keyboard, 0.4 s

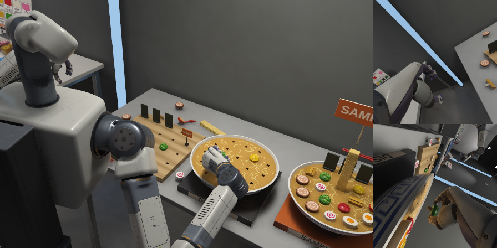R 146 748 902, 43 31 85, -89 1 45, 16, tips 14 26 124, 14 70 125, 6 45 63, -10 43 56, -22 42 51. L -510 660 1316, 8 98 19, -35 21 -91, 47, tips 15 -16 124, 23 -77 125, 6 -78 125, -10 -40 66, -21 -39 59. Base. Camera 888, 2 56 83, 100 -3 0

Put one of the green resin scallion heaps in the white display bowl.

R> a1 f23 e5 x15 L> x1
